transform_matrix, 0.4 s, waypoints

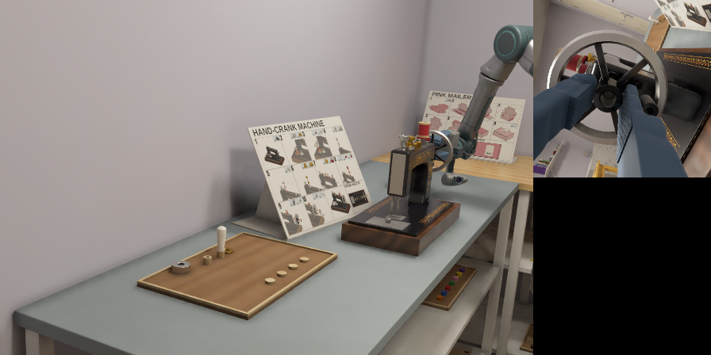R 436 -234 175, 49 87 0, 4 -2 -100, 27. Base. Camera 727 1680 521, 10 -97 -23, -99 -11 5
matrix: 0.870 0.040 0.492 0.436 -0.491 -0.021 0.871 -0.234 0.045 -0.999 0.001 0.175; gripper: 0.027
base: 0.000 0.000 0.000

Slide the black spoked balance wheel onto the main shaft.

matrix: 0.871 0.040 0.490 0.441 -0.489 -0.020 0.872 -0.224 0.045 -0.999 0.002 0.177; gripper: 0.020
